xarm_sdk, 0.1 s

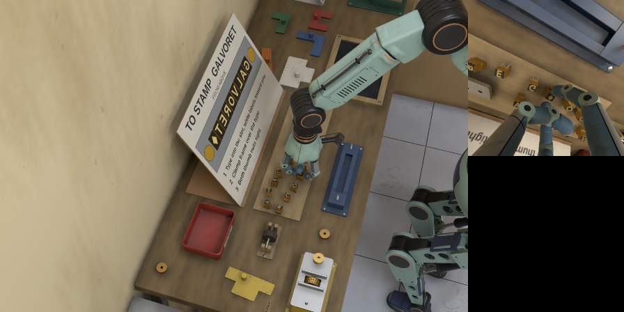R 409 280 38, -1 -1 -100, -13 99 -1, 27, tips 0 27 106, 16 9 147, -16 9 147. Base. Camera 90 1174 1422, 29 -50 -81, -88 -48 -2
arm.set_servo_cartesian([408.9, 279.6, 37.8, -179.6, -0.6, -172.4])
arm.set_gripper_position(163)
arm.move_thumb(0.0, 27.3, 105.9)
arm.move_index(16.3, 9.4, 146.9)
arm.move_middle(-16.3, 9.4, 146.9)
base.move(0.0, 0.0, 0.0)

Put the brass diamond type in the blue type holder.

arm.set_servo_cartesian([408.7, 278.8, 32.8, -179.6, -0.6, -172.4])
arm.set_gripper_position(160)
arm.move_thumb(0.0, 27.3, 101.9)
arm.move_index(16.2, 9.2, 146.9)
arm.move_middle(-16.3, 9.2, 146.9)
